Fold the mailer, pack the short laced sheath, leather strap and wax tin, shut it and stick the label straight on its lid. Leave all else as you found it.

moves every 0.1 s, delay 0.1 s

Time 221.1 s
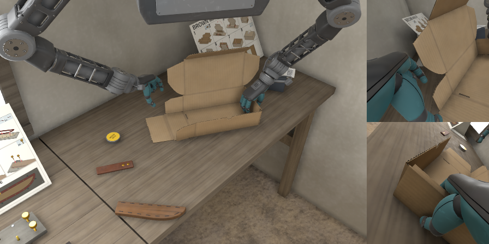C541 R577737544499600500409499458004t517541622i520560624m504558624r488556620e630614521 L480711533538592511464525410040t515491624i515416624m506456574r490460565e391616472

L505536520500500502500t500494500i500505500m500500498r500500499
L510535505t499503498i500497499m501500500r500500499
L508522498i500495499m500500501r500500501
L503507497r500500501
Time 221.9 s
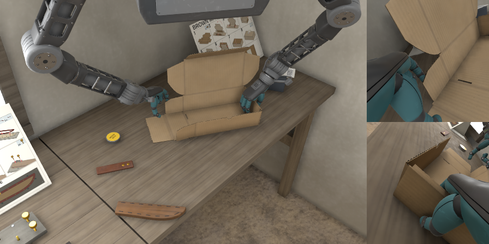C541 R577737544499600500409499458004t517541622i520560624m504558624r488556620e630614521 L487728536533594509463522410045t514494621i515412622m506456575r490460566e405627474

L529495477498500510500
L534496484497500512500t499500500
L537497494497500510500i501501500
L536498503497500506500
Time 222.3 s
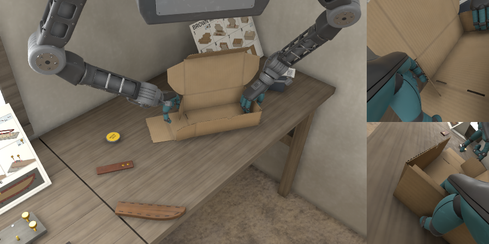C541 R577737544499600500409499458004t517541622i520560624m504558624r488556620e630614521 L498726526519598506461514409046t514494621i514411622m506456575r490460566e408630476

L532499514499501503500i501501500
L525500523
L518501528
L513501529i500499500
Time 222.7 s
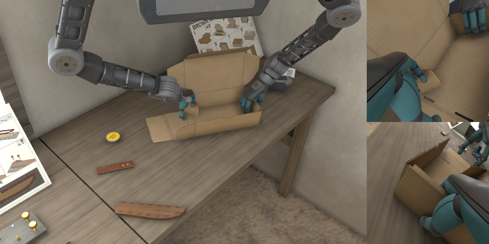C541 R577737544499600500409499458004t517541622i520560624m504558624r488556620e630614521 L512726530513599504460509409045t513494621i515413622m506456575r490460566e419635483

L506500519t501500500
L500500504i500498500
L493500486
L487499473
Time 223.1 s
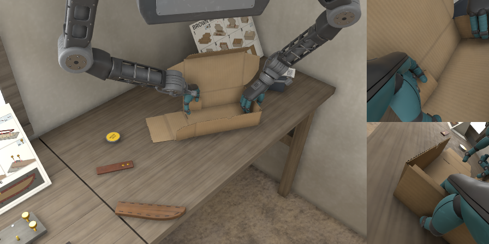C541 R577737544499600500409499458004t517541622i520560624m504558624r488556620e630614521 L516726538514599504459509409045t514494621i516413622m506456575r490460566e423636489

L481499470
L476500474t501502502i500494503
L471500482500499499500t503507503i499492503
L469500486500496497500t503507503
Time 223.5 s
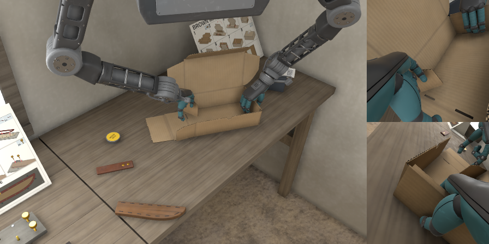C541 R577737544499600500409499458004t517541622i520560624m504558624r488556620e630614521 L508726527513599504459509409047t515495622i515410623m506456575r490460566e416634481

L476497481498487499500
L485493472496478502500t498502500
L491490469496474503500
L490491468496473503500
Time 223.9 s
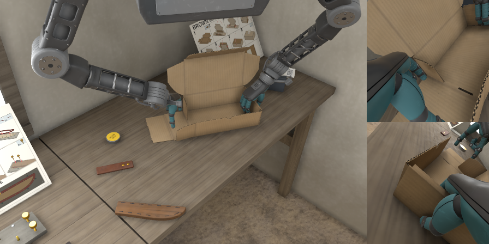C541 R577737544499600500409499458004t517541622i520560624m504558624r488556620e630614521 L498724518514599504477507403057t517502624i515404625m506456575r490460566e410631471

L492493465496477503500
L494496461497482503500
L496501455499489502500
L499504453
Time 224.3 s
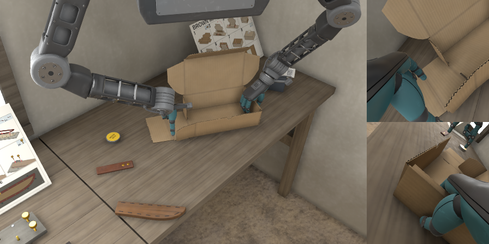C541 R577737544499600500409499458004t517541622i520560624m504558624r488556620e630614521 L495721503509600502511501401058t515502624i515404625m506456575r490460566e414630457

L500504469
hold
hold
L499500500
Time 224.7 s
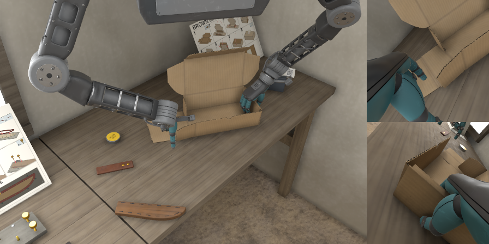C541 R577737544499600500409499458004t517541622i520560624m504558624r488556620e630614521 L495722490508600503514502401058t515503624i515404625m506456575r490460566e416628451

L500501497
L505506481
L513510468
L524508480e523508497
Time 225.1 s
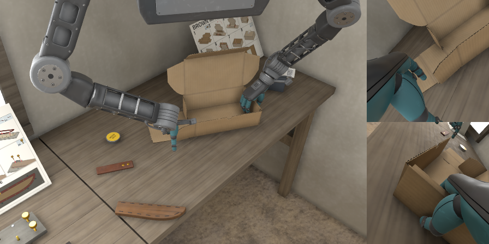C541 R577737544499600500409499458004t517541622i520560624m504558624r488556620e630614521 L496724485508600503514501401058t515503624i515404625m506456575r490460566e417629450

L531504502
L522501509
L506500505
L494500514
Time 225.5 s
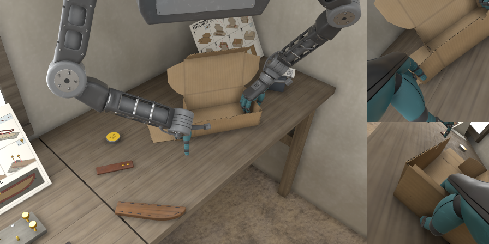C541 R577737544499600500409499458004t517541622i520560624m504558624r488556620e629614521 L506725484508600503514502401058t515503624i515404625m506456575r490460566e427632450

L492499527
L494498534
L498498533i501500500
L505498532
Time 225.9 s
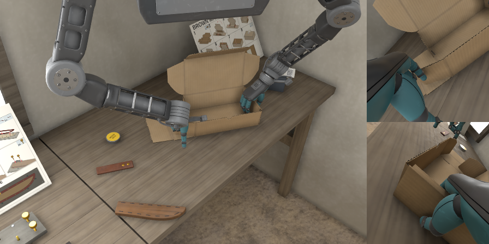C541 R577737544499600500409499458004t517541622i520560624m504558624r488556620e630614521 L504725495508600503514501401057t515503624i515405625m506456575r490460566e425633453

L512498530e510508516
L520498526i500498500
L526499520
L530500511
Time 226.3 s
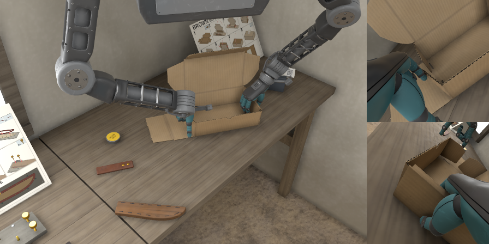C541 R577737544499600500409499458004t517541622i520560624m504558624r488556620e630614521 L511724507508600503514502401057t515503624i515405625m506456575r490460566e429636459

L531500505
L529500496
L527501488
L524502482
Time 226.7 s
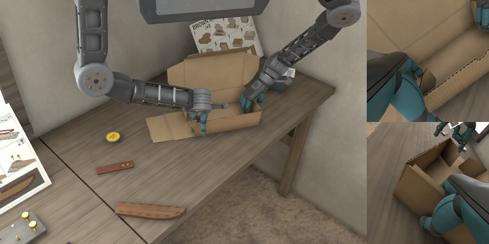C541 R577737544499600500409499458004t517541622i520560624m504558624r488556620e630614521 L524725508508600503514502401058t515503624i515403625m506456575r490460566e441639461

L521502482
L513501488
L502500497i501501500
L488499508i501502500e488501506
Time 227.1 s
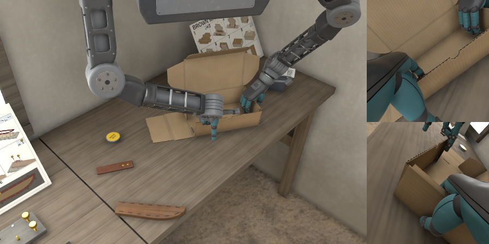C541 R577737544499600500409499458004t517541622i520560624m504558624r488556620e630614521 L532725502508600503514502401058t515503624i515403625m506456575r490460566e449639459

L477499517
L471499518
L469499513
L468499504i499500500
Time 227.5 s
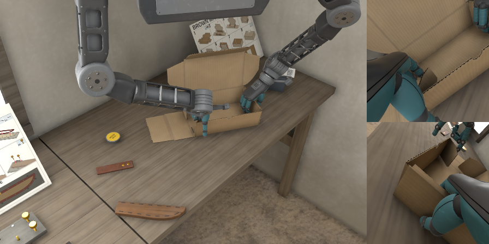C541 R577737544499600500409499458004t517541622i520560624m504558624r488556620e630614521 L522725508508600503514502401057t515502624i516404625m506456575r490460566e442639461

L466499496500499500500t500494500i499506499
L464501491499492499500t501490496i500513489
L461503491498484498500t500487488i500513485
L460505492498478497500t501488484i501510485e484492487
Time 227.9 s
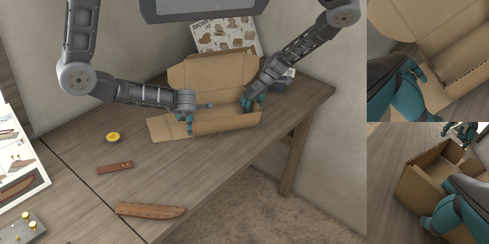C541 R577737544499600500409499458004t517541622i520560624m504558624r488556620e630614521 L507725507509600502522500402043t516494622i515416619m506456575r490460566e430636458

L458505492498475497500t500496491i501503493e486492487
L457505492498474497500t500498496i500499500e488491486
L458505491498474496500t500493498i501505499m500500498r500500499e489490486
L458505492498474496500t500497497i500502499m500500499r501500500e489490487
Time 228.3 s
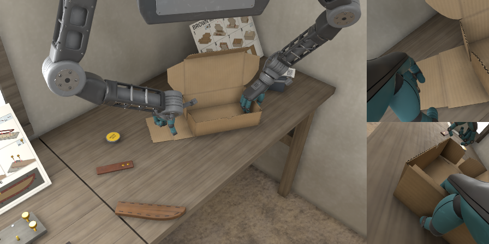C541 R577737544499600500409499458004t517541622i520560624m504558624r488556620e630614521 L489727503514599503556495417032t516486610i516421609m506456575r490460566e424632452

L461505492497476497500t500492500i501509497m500500498r500500499e490492489
L476503495498485499500t500502499i500498500m500500501r500500501
L491501498i500497500
L499500500500499500500
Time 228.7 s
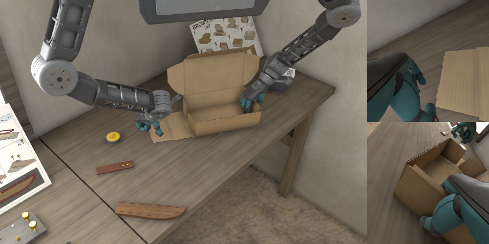C541 R577737544499600500409499458004t517541622i520560624m504558624r488556620e630614521 L476728501517598505577490436025t516481608i517426608m506456574r490460566e420629448

hold
L500503500
L499519501
L499533501500501500500
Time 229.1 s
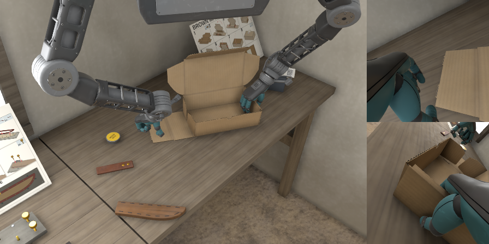C541 R577737544499600500409499458004t517541622i520560624m504558624r488556620e630614521 L476730501517598505577490437029t516484607i516423608m506456574r490460566e420629448

L499528501
L499516500
L499510500
L499509500
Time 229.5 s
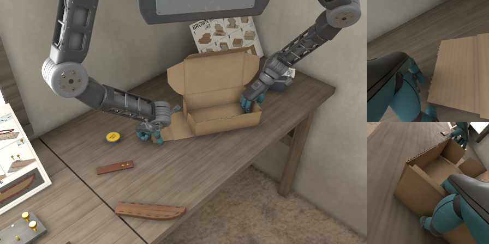C541 R577737544499600500409499458004t517541622i520560624m504558624r488556620e630614521 L476740501517598505576490436029t516484607i516423608m506456574r490460566e425632451

L499505499
hold
hold
L502501499i499498502
L506500500
